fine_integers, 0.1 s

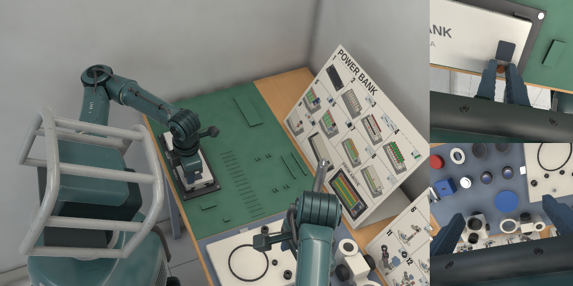R 376 -178 270, 0 0 -100, 0 100 0, 110. L 298 272 48, 0 0 -100, 0 -100 0, 15. Base. Camera 85 -511 1125, 23 61 -76, 93 -36 -1
37636,-17837,27022,2,31415,-2,11000,29751,27235,4753,31385,17,-5,1464,0,0,0

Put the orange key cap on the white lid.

37639,-17836,27019,1,31415,-2,11000,29748,27232,4776,31385,13,0,2104,-11,5,0
